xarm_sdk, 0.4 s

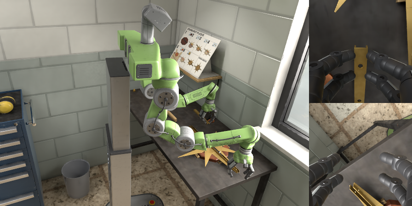R 471 -325 920, 0 0 -100, -92 39 1, 58, tips 19 -37 147, 18 37 147, -18 37 146, -18 -37 146. L 543 227 890, 0 1 -100, -100 -7 0, 14, tips 18 15 146, 18 -15 145, -18 -15 146, -18 15 146. Base. Camera -239 -1169 1864, 24 84 -48, 97 -24 5
right.set_servo_cartesian([470.7, -325.2, 920.3, 179.7, 0.1, -113.1])
right.set_gripper_position(388)
right.move_thumb(18.5, -37.0, 146.6)
right.move_index(18.4, 36.6, 146.5)
right.move_middle(-18.4, 37.1, 146.2)
right.move_ring(-18.4, -36.6, 146.3)
left.set_servo_cartesian([542.7, 226.9, 890.0, -179.8, 0.3, -86.1])
left.set_gripper_position(91)
left.move_thumb(18.5, 14.8, 145.5)
left.move_index(18.4, -14.7, 145.3)
left.move_middle(-18.4, -14.9, 145.8)
left.move_ring(-18.4, 14.7, 145.8)
base.move(0.0, 0.0, 0.0)

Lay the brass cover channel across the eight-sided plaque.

right.set_servo_cartesian([470.3, -325.5, 920.4, 179.7, 0.2, -113.1])
right.set_gripper_position(391)
right.move_thumb(18.5, -36.6, 146.6)
right.move_index(18.4, 36.5, 146.5)
right.move_middle(-18.4, 36.9, 146.2)
right.move_ring(-18.4, -36.5, 146.3)
left.set_servo_cartesian([526.2, 204.9, 898.0, -179.0, 1.5, -113.4])
left.set_gripper_position(0)
left.move_thumb(18.5, 1.4, 140.1)
left.move_index(18.4, 5.3, 137.3)
left.move_middle(-18.4, 6.0, 135.8)
left.move_ring(-18.4, -6.1, 136.4)
base.move(0.0, -0.2, 0.0)
